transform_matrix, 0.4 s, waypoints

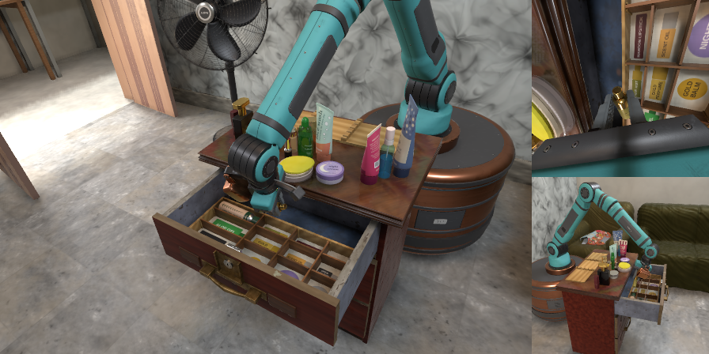R 806 30 566, -36 -17 -92, 80 46 -40, 23. Camera 1217 555 1152, -47 -65 -59, -77 63 -8
matrix: -0.486 0.796 -0.362 0.806 0.874 0.456 -0.170 0.030 0.029 -0.399 -0.917 0.566; gripper: 0.023

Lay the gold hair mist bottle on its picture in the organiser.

matrix: -0.477 0.806 -0.352 0.801 0.879 0.437 -0.191 0.034 0.000 -0.400 -0.916 0.549; gripper: 0.020
